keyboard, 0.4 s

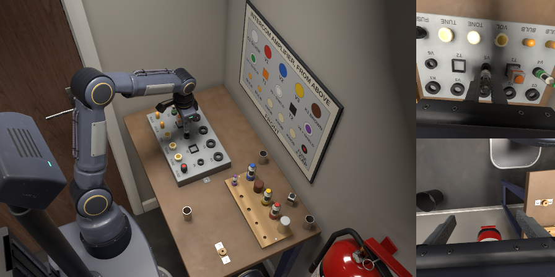R 87 1002 215, 0 100 1, -41 0 91, 110. L -82 1106 897, 0 100 1, -41 0 91, 17. Camera 1224, 0 80 60, 100 0 0

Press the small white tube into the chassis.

L> f19 w1 x17
